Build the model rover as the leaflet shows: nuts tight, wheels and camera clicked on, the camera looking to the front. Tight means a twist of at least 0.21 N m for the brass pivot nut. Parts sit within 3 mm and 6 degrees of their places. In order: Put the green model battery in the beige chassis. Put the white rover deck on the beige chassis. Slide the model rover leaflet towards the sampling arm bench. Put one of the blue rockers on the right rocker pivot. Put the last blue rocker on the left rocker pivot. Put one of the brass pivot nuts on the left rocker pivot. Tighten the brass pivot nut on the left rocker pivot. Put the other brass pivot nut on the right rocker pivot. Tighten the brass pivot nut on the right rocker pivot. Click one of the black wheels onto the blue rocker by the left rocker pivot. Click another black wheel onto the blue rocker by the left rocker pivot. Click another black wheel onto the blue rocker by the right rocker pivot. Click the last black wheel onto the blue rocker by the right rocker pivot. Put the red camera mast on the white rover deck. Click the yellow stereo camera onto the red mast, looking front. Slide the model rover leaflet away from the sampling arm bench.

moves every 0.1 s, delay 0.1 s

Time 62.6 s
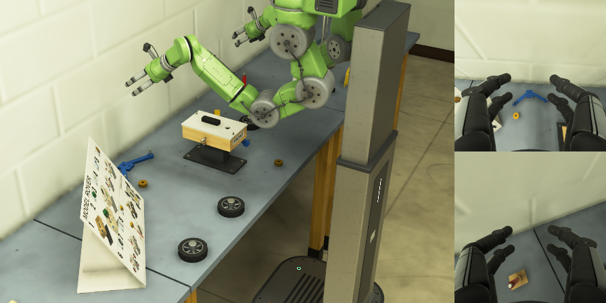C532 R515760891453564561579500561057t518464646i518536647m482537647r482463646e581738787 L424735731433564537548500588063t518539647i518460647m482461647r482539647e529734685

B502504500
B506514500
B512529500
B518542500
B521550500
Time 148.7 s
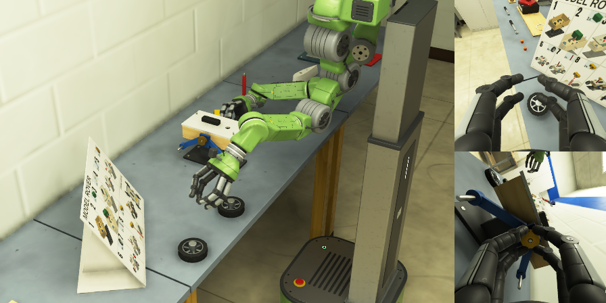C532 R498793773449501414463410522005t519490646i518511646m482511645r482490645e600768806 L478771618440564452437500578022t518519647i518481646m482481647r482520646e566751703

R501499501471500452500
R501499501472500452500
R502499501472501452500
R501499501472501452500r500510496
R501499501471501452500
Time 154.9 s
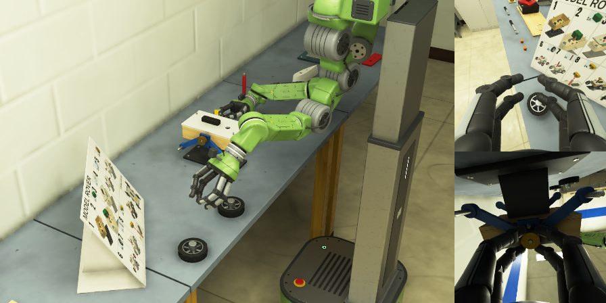C532 R497793773449501414585484449013t518486647i518515646m482514647r482485646e600769805 L478771618440564452437500578022t518519647i518481646m482481647r482520646e566751703

R501499501474500456500t500503498i500497499m500494498r500503499
R502499500473500455500t500507497i500494497m500489497r500506497
R501499499472500454500i500493496m500488496r500507497
R502499499472500454500t501510497i500491496m500489496r500507497
R502498500473500455500t501512495i500490495m500488495r500507497
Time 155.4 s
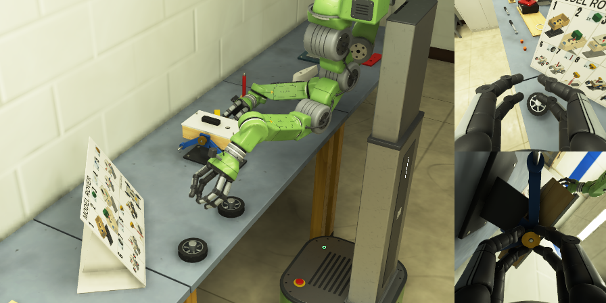C532 R497793773449501414543414473013t518484648i518513646m482512646r482490645e600768805 L478771618440564452437500578022t518519647i518481646m482481647r482520646e566751703

R501499500473500455500t500508497i500489496m500487495r500510496
R501500501473500455500m500488495
R502500501473500455500
R502499500473500454500
R501499500472500454500
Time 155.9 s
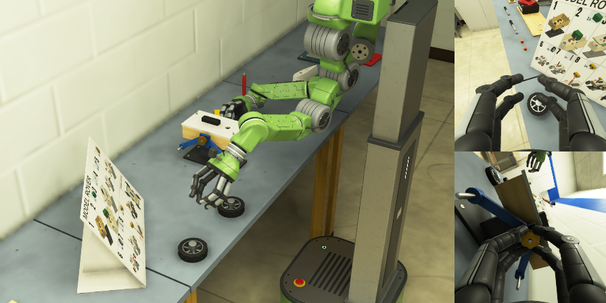C532 R497793773449501414458413524005t519490646i518511645m482509646r482490645e599767806 L478771618440564452437500578022t518519647i518481646m482481647r482520646e566751703

R502499501472500455500
R502499501473500455500
R501499500473500455500
R501499500473501455500r500507497
R501499500473501454500
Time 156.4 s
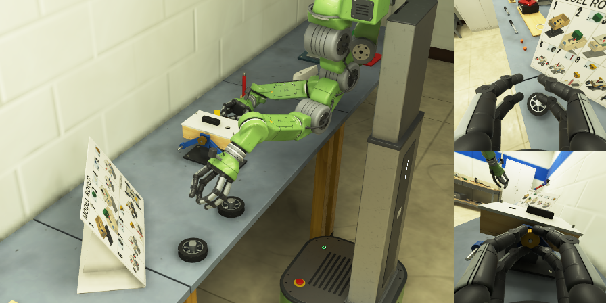C532 R497793773449501414416479550005t519490646i518511646m482509646r482492644e599766806 L478771618440564452437500578022t518519647i518481646m482481647r482520646e566751703

R501499501474500456500
R501499501477500463500
R502499500482500470500
R502499499484500474500
R502499499484500475500
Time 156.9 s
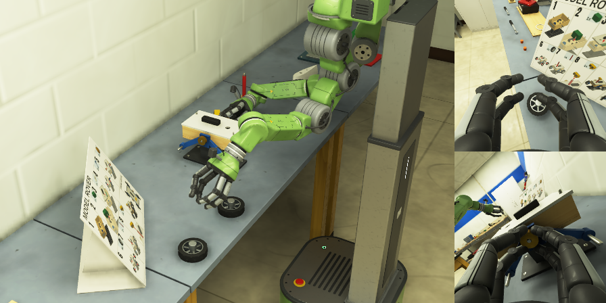C532 R497793773449501414430558542003t519489646i518508645m482514647r482489645e598765806 L478771618440564452437500578022t518519647i518481646m482481647r482520646e566751703

R502498499484500475500
R502498499484500475500
R502498500484500475500
R501499500484500475500t499509496m500485494r500509496
R501499500485500475500i500491496m500488495
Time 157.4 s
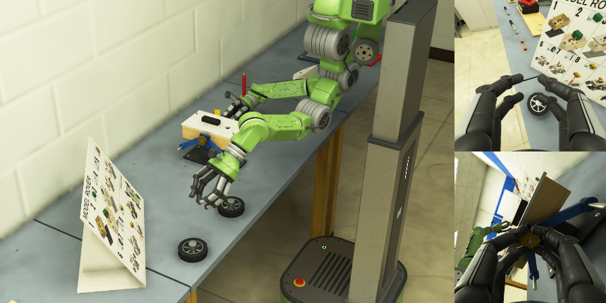C532 R497793773449500414468593519003t519490646i518509645m482510646r482491645e598764806 L478771618440564452437500578022t518519647i518481646m482481647r482520646e566751703

R501499500485500475500
R501499500485500475500
R501499501485500474500
R501499501485500474500
R501499501485500475500
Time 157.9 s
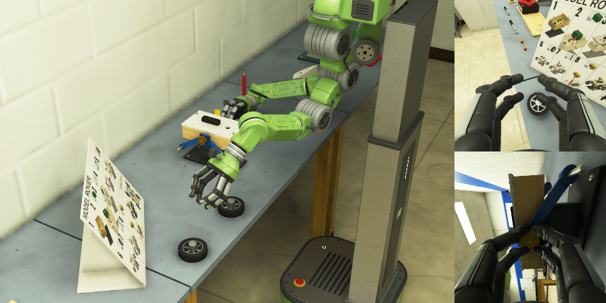C532 R497793773449500414507600496003t519490646i518509645m482510646r482491644e597763806 L478771618440564452437500578022t518519647i518481646m482481647r482520646e566751703

R501499500505500508500
hold
hold
hold
hold
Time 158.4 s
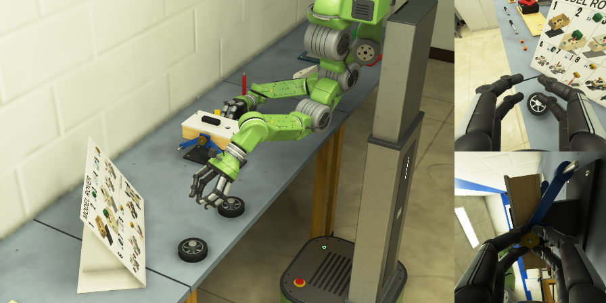C532 R497793773449501414509599496003t519491645i518510645m482509646r482490645e597762806 L478771618440564452437500578022t518519647i518481646m482481647r482520646e566751703

R501499501497500496500
R501499501494500491500
R501499501492500488500
R501499501492500487500
R501499500493500487500
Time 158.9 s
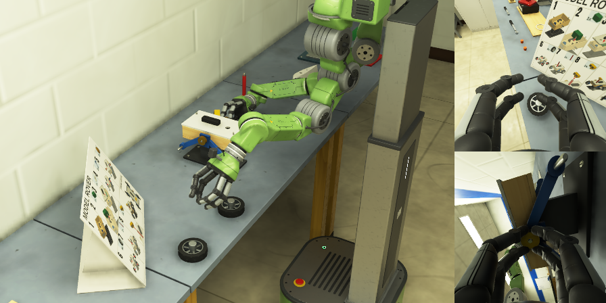C532 R497793773449500414522597487003t519490646i518509645m482510646r482491644e597762806 L478771618440564452437500578022t518519647i518481646m482481647r482520646e566751703

R501499501500500501500i500492497m500486495r500507498
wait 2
R501499500
hold
Rt500507497m500488494r500507497
Rt500503499i500496499m500494498r500503499
R502499501t500499500i500501500m500501500r500499500
hold
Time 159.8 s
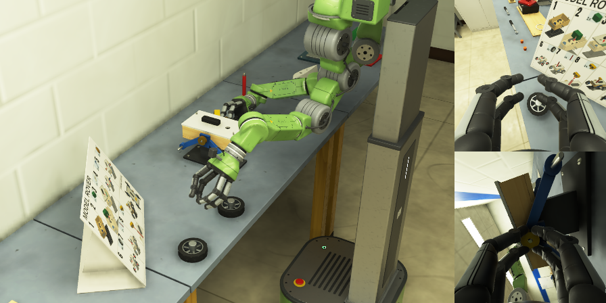C532 R497793773449500414523596486004t519490646i518510645m482510647r482491645e597762806 L478771618440564452437500578022t518519647i518481646m482481647r482520646e566751703

R502499501t500498500i500502500m500501500r500498500
Rt500498500i500502500m500502500r500497500
Rt500496500i500504500m500504500r500495500
Rt499494500i500508500m500508499r500491501
R502500501i500510501m500508499r500490501
Rt499498500m500504499r500494501
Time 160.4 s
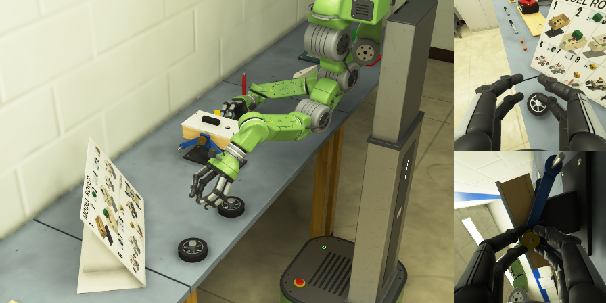C532 R497793773449500414523596486014t519485646i518514645m482516647r482486645e597762806 L478771618440564452437500578022t518519647i518481646m482481647r482520646e566751703

R501500500502500503500t500499500i500502501m500501500r500499501
R501500500505500508500i500498501m500499501
R501499500511500518500
R501499500516500527500i500498500m500499500
R501499500519500533500
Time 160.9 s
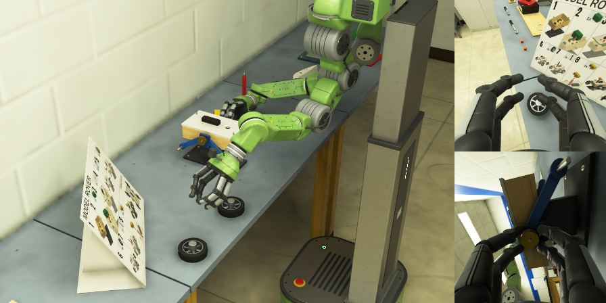C532 R498793773449501414511599494022t518482646i518519647m482519647r482481647e597762806 L478771618440564452437500578022t518519647i518481646m482481647r482520646e566751703

R500499499519500534500
R500499499514500524500
R500499499507500511500
hold
hold
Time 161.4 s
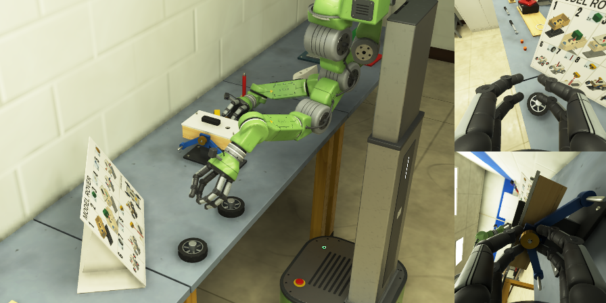C532 R497793773449501414467592520021t518482646i518518647m482519646r482481647e598764806 L478771618440564452437500578022t518519647i518481646m482481647r482520646e566751703

R502500500
hold
hold
R502499500
hold
hold
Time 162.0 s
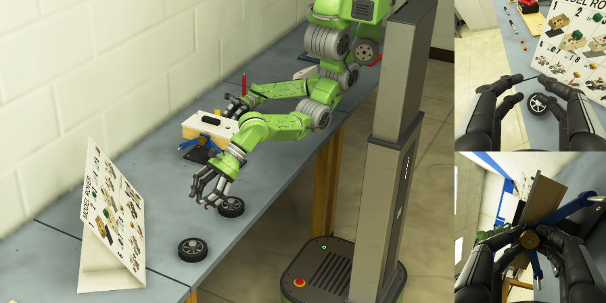C532 R497793773449501414467592520021t518482646i518518647m482519646r482481647e598764806 L478771618440564452437500578022t518519647i518481646m482481647r482520646e566751703

hold
R502500501499500499500t500503500i500496500m500497500r500504500
R502500501498500498500t500504500i500495500m500496500r500505500
R501499500497500495500i500495500m500496500r500505500
R501499500495500491500t500499500i500495500m500495500r500505500
R501499500491500484500t500501500i500498500m500499500r500501500
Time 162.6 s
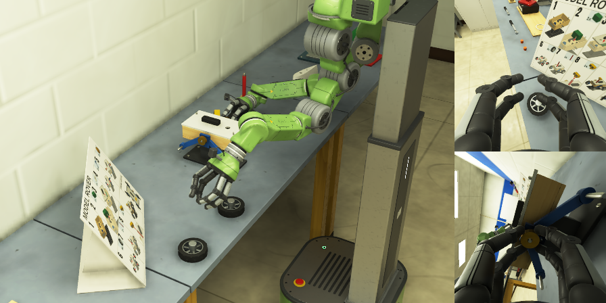C532 R497793773449501414474595516013t518484646i518514647m482514646r482486647e598764806 L478771618440564452437500578022t518519647i518481646m482481647r482520646e566751703

R502499500487500479500t500504499i500494498m500495498r500506498
R502499500485500476500i500494497
R501499500485500475500
R501500501485500475500t500504498i500494497m500496498r500504498
R502500501486500477500t500505498m500495498r500504498
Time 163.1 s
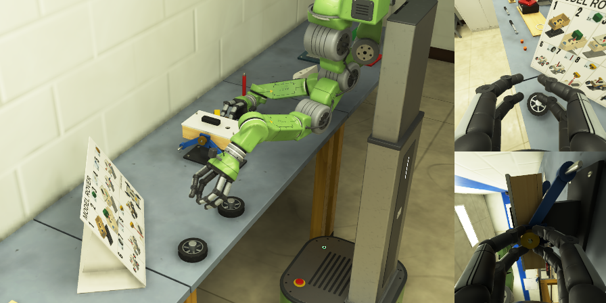C532 R497793773449500414511599494008t519486646i518510645m482512645r482490646e597763806 L478771618440564452437500578022t518519647i518481646m482481647r482520646e566751703

R502499501491500485500t500505498i500494498m500494498r500506497
Rt500506498i500493497m500493497r500506497
Rt500506498i500492497m500491497r500506497
Rr500507497
Rt500504498i500494497m500493497r500505497
Rt500501499i500498499m500498499r500502499
Rt500499500i500501500m500501500r500499500
Rt500499500i500502500m500502500
Rt500498500i500502500m500502500r500498500
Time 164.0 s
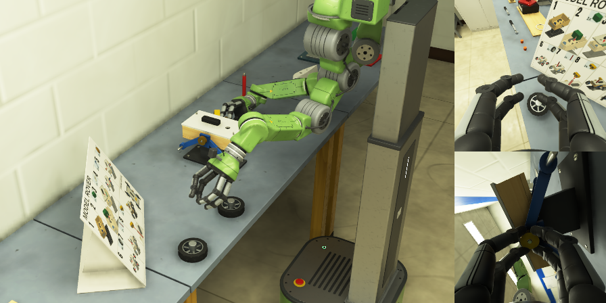C532 R497793773449500414528595484006t519487646i518509645m482512645r482492645e597762806 L478771618440564452437500578022t518519647i518481646m482481647r482520646e566751703

Rt500497500i500503500m500503500r500497500
Rt500493500i500509500m500507500r500490500
Rt500492501i500514501m500510501r500485501
Ri500517502m500508501r500482502
R502500501i500511502r500488502
Ri500503501m500502501r500497501
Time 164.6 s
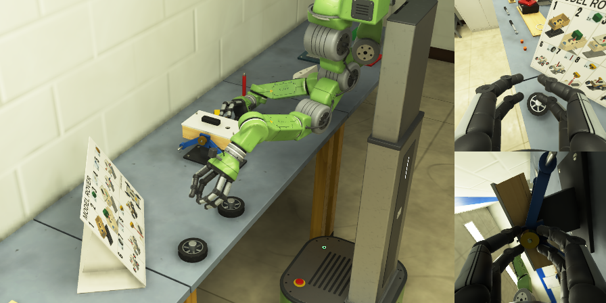C532 R497793773449500414528594483027t519478646i518521646m482521646r482479645e597762806 L478771618440564452437500578022t518519647i518481646m482481647r482520646e566751703

Ri500498500r500502500
R502499501r500503500
R502499502
R502499502
hold
